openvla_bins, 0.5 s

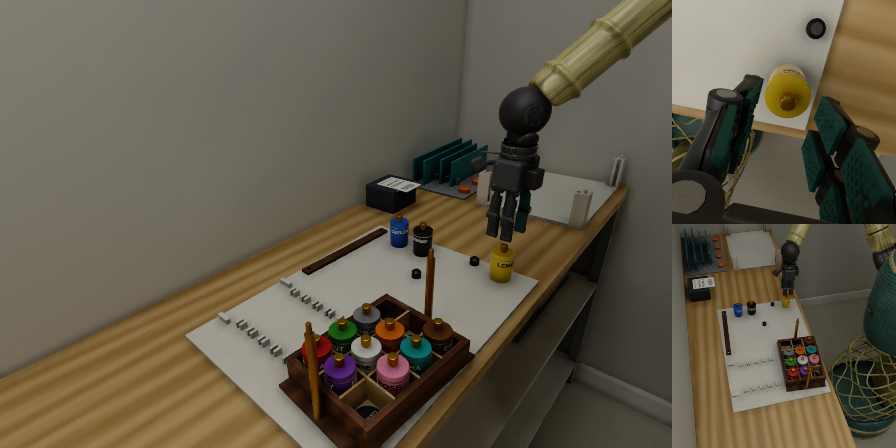R 351 4 831, 5 90 44, 75 -32 58, 44. Base. Camera 1390, -6 -89 -44

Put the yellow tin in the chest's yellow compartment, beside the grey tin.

130 132 134 128 128 128 101 128 128 128
